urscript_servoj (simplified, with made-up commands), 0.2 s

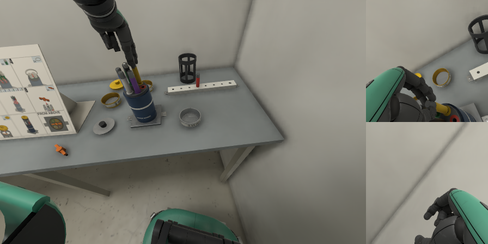R joints 146 4 -30 58 30 -111 25, 481 -95 686, 58 0 -82, 82 -1 58, 17, tips 15 24 124, 15 70 126, 6 43 74, -10 40 66, -22 39 60. L joints 131 63 -93 119 73 -99 79, 513 256 220, -1 1 -100, -87 -49 0, 6, tips 15 -36 124, 24 -56 125, 6 -57 125, -10 -42 56, -22 -42 51. Torso joints 156. Base. Head 13 38. Camera 187 19 388, 60 18 -78, 22 -97 -5
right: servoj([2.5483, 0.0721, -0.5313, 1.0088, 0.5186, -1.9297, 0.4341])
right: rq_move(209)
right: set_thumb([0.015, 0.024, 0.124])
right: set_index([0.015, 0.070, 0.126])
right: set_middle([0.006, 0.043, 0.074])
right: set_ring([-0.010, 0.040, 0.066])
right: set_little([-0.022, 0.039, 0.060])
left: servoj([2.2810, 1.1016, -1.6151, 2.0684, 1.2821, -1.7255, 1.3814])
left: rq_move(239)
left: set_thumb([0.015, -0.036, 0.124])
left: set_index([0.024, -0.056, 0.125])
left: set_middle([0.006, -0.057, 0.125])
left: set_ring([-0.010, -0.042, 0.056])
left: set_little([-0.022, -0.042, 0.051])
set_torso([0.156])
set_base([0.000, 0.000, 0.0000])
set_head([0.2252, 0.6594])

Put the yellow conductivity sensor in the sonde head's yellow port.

right: rq_move(208)
right: set_index([0.015, 0.070, 0.125])
right: set_little([-0.021, 0.039, 0.060])
left: servoj([2.2780, 1.1030, -1.6162, 2.0703, 1.2787, -1.7226, 1.3827])
left: rq_move(255)
left: set_thumb([0.016, -0.051, 0.119])
left: set_index([0.022, -0.049, 0.122])
left: set_middle([0.005, -0.049, 0.122])
left: set_ring([-0.011, -0.042, 0.057])
left: set_little([-0.022, -0.042, 0.050])
set_base([0.000, 0.000, -0.0001])
